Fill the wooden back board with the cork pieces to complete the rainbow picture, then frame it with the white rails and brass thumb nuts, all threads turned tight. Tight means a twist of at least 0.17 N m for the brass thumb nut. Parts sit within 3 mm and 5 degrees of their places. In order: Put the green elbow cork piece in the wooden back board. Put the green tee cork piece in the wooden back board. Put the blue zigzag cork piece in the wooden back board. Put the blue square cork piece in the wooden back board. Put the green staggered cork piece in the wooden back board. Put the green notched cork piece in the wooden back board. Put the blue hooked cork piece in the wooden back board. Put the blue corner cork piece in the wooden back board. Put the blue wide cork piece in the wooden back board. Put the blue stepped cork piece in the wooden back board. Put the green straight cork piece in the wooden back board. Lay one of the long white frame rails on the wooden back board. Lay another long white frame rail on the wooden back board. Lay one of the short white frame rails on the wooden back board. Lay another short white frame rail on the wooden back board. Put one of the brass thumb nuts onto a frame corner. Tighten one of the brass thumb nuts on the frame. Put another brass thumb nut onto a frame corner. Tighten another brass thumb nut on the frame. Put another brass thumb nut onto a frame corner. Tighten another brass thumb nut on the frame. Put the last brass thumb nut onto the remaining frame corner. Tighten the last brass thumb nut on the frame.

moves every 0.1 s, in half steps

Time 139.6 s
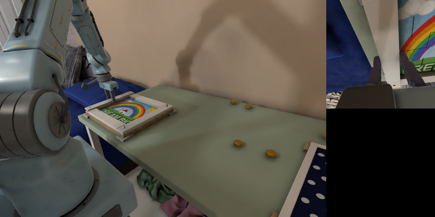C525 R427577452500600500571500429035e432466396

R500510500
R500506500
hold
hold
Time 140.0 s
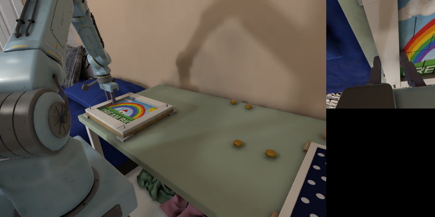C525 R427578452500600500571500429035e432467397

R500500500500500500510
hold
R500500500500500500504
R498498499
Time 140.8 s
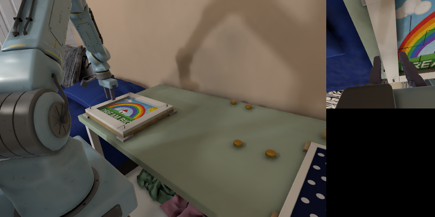C525 R427573452500600500571500429032e432464395

R545452492
R579462487
R606478482
R619492480
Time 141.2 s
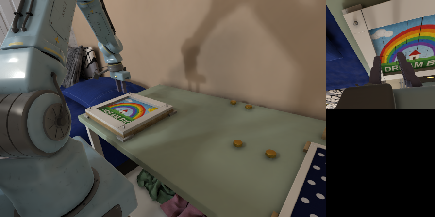C525 R443566450500600500571500429032e441459389

R619496480
R622500479
R624500480
R624500480
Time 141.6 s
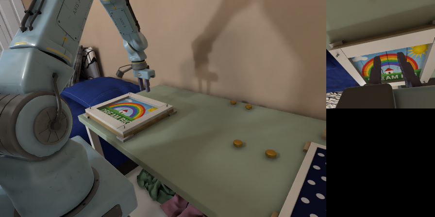C525 R473566445500600500571500429032e456459386

R622500479
R621500481e571514485
R621500481
R622502479
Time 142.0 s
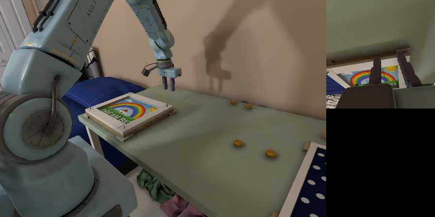C525 R497566441500600500571500429032e471462383

R624500480501502498500
R621500481
R621500481
R624500480
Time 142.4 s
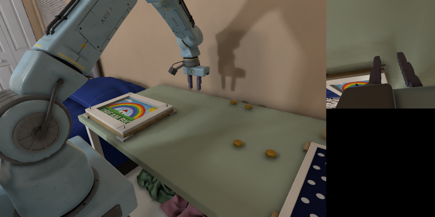C525 R524566437501600501570500429032e485468380

R622500479
R619504482
R614508483
R599516484
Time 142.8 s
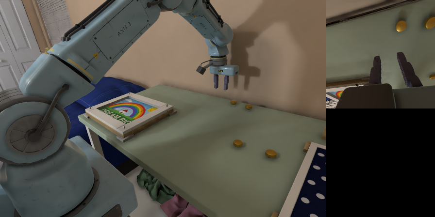C525 R554567432501600501570500429032e499480378

R580524488
R553532493
R527536497
R511524498
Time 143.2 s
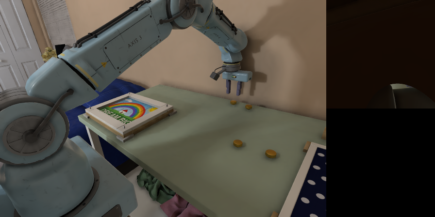C525 R564574430501600501570500429032e507491378

hold
R500500500
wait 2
R500510500
R500522500
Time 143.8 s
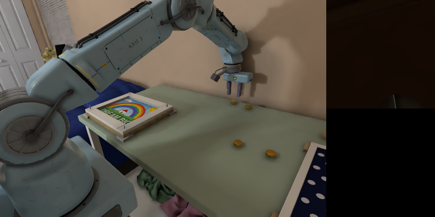C525 R564575430501600501570500428032e508492379

R499530502
R499530502
R500526500
R500520500
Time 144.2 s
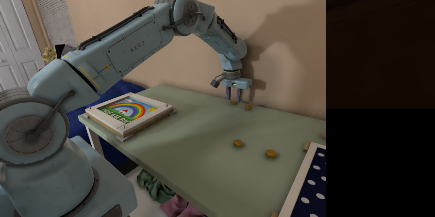C525 R564580431501600501570500429032e509495380

R500512500
R500506500502500501486
hold
R501500498500500500500
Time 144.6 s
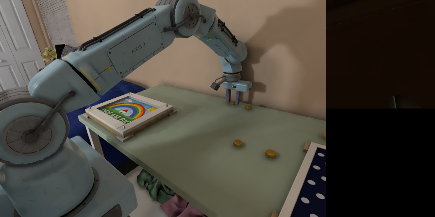C525 R564583430501600502570501428024e509496379

hold
hold
R500482500500498500492
R497462501500496500500
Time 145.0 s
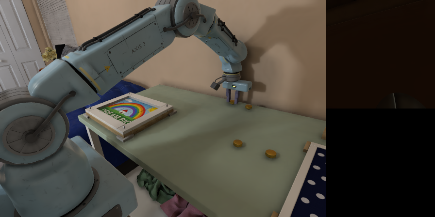C525 R564583430501600501570500429023e509495379

R482442504500484500500
R460436511500470500500
R428442524500456500500
R400460531500442500500
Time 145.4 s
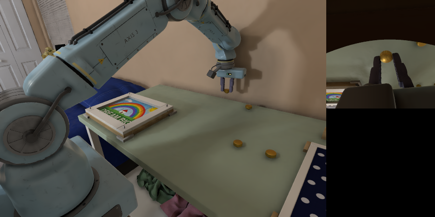C525 R555569433501600502584500446023e503484378

R386478535498430499500
R381490537500424500500
R381498537500420500500
R382498535500416500500
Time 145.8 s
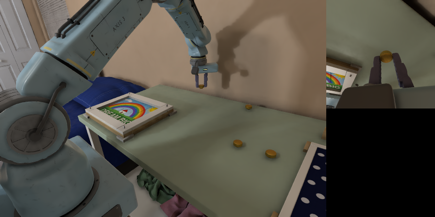C525 R529566441500600502600500500023e493473378

R384500536499414502500
R386500536499414502500
R388500535500412500500
R384500536500412500500
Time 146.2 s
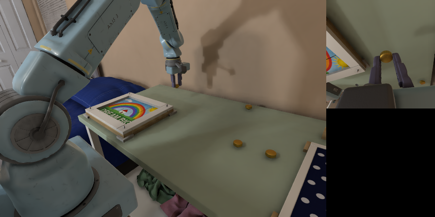C525 R503566449499600501578500562023e486470381

R384500536500414500500
R384502536500416500500
R381500537499420502500
R381500537499426502500
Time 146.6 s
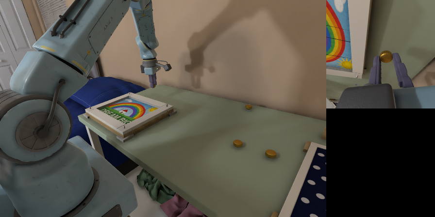C525 R477566457499600500525500597023e479470387

R386500536500434500500
R398502532500446500500
R417508526500458500500
R436516520502472501500
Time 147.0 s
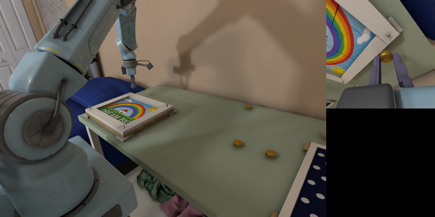C525 R455566463499600500482500598023e470473394

R462522512501484503500
R483526505499492502500
R497516501500496500500
hold
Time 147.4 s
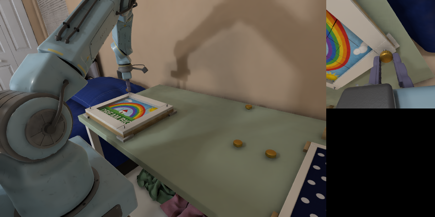C525 R450571465498600500474500597023e469476397

hold
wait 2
R503502499
R503506499
R501510498
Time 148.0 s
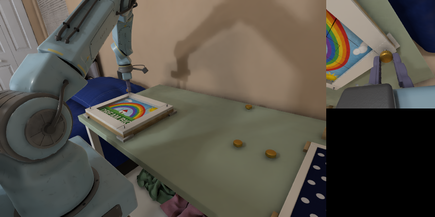C525 R450571465499600500474500597023e469477398

R500510500
R500508500
R500506500
R500504500
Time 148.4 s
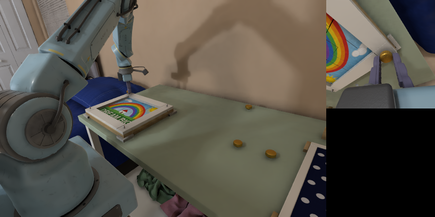C525 R450573465498600500474500597023e469477398

hold
hold
R498502499501526498505e497500501
R494500498501554498500
R492500499501578498500
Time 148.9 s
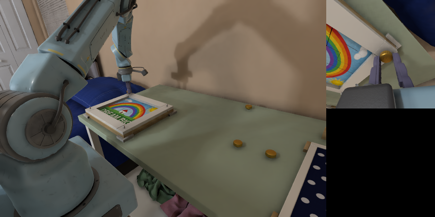C525 R450573465499600500487499599023e468477398

R489500500501596498500
R489500502500604500500
R488500504500608500500
R490500505500608500500
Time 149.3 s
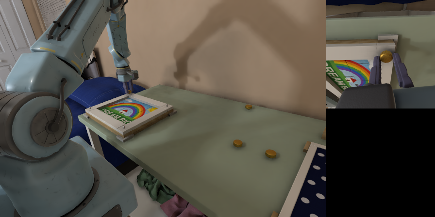C525 R447573465500600501565500576023e460474399

R491500507500608500500
R493500508500608500500
R494500511500610500500
R496500511500610500500
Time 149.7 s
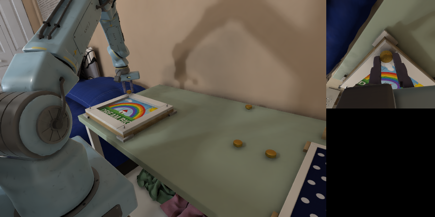C525 R445574466500600501599500515023e452473400

R499500510500610500500
R500500511500608500500
R503500510500608500500
R506500508500608500500
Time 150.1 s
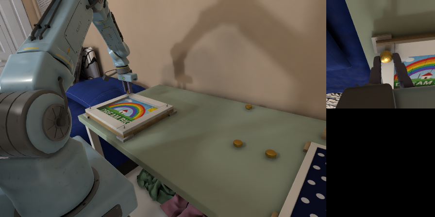C525 R446574469500600500570500429023e443474402

R508500507500608500500
R509498505500610500500
R509498503500608500500
R510498501500608500500
